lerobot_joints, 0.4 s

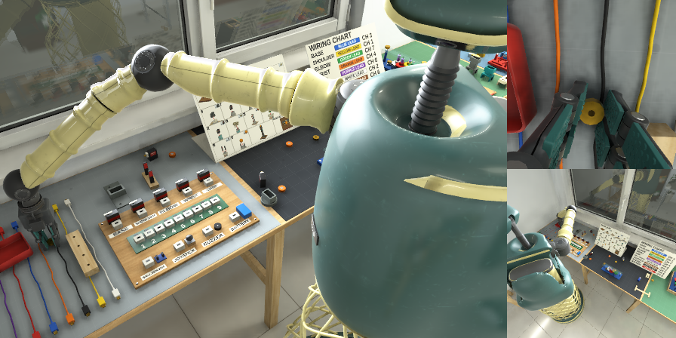R joints 95 28 43 62 -60 -54 -86, 924 -317 20, 0 0 -100, -95 -31 0, 21. Torso joints 706. Base. Camera 354 521 1017, -5 -75 -66, -100 6 0
{"j1.pos": 94.9, "j2.pos": 27.5, "j3.pos": 42.7, "j4.pos": 61.7, "j5.pos": -60.2, "j6.pos": -54.5, "j7.pos": -85.8, "grip.pos": 19, "t1.pos": 705.7, "forward.pos": 0.0, "left.pos": 0.0, "turn_left.pos": 0.0}

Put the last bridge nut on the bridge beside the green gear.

{"j1.pos": 95.4, "j2.pos": 27.7, "j3.pos": 42.6, "j4.pos": 62.0, "j5.pos": -60.1, "j6.pos": -54.7, "j7.pos": -85.7, "grip.pos": 12, "t1.pos": 706.0, "forward.pos": 0.1, "left.pos": 0.0, "turn_left.pos": 0.0}
